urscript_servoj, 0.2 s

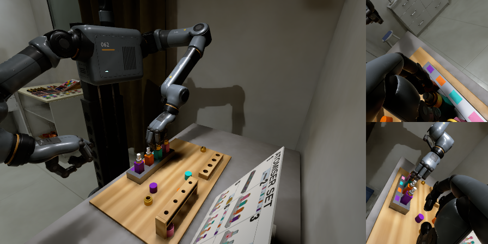R joints 8 60 2 91 117 -92 -79, 470 -355 180, 1 34 -94, 4 94 34, 9, tips 18 28 107, 25 64 109, 6 44 75, -13 40 67. L joints 95 42 -116 114 86 -12 -4, 436 -53 108, 1 1 -100, 3 100 1, 34, tips 17 -21 124, 26 -72 125, 6 -72 125, -13 -40 67. Torso joints 708. Camera 925 -482 493, -58 70 -40, 76 65 4
servoj([0.1381, 1.0427, 0.0430, 1.5859, 2.0358, -1.6077, -1.3836]) # right
rq_move(231) # right
set_thumb([0.018, 0.028, 0.107]) # right
set_index([0.025, 0.064, 0.109]) # right
set_middle([0.006, 0.044, 0.075]) # right
set_ring([-0.013, 0.040, 0.067]) # right
servoj([1.6592, 0.7254, -2.0274, 1.9981, 1.5082, -0.2167, -0.0704]) # left
rq_move(164) # left
set_thumb([0.017, -0.021, 0.124]) # left
set_index([0.026, -0.072, 0.125]) # left
set_middle([0.006, -0.072, 0.125]) # left
set_ring([-0.013, -0.040, 0.067]) # left
set_torso([0.708])

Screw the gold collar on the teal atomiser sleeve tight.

servoj([0.1374, 1.0434, 0.0433, 1.5901, 2.0353, -1.6058, -1.3805]) # right
set_index([0.025, 0.063, 0.109]) # right
set_middle([0.006, 0.044, 0.074]) # right
set_ring([-0.013, 0.040, 0.066]) # right
servoj([1.5463, 0.7850, -1.9779, 2.0351, 1.0929, -0.2800, 0.3359]) # left
rq_move(163) # left
